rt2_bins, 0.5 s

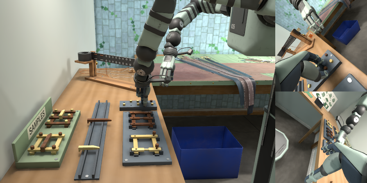R 328 -208 68, -1 0 -100, 36 93 -1, 81, tips 13 -10 103, 18 89 104, 3 90 105, -11 90 102. L 437 -47 28, 0 0 -100, -8 100 0, 15, tips 13 -26 104, 20 -53 105, 6 -53 105, -8 -34 56. Base. Camera 440 859 399, 3 -94 -34, -100 -3 1

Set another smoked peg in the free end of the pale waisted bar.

0 128 128 128 128 128 128 0 128 128 128 128 128 128 128 128 128 128 128 128 128 128 127 128 128 124 255 128 125 128 128 132 128 128 133 128 128 128 128 128 128 128
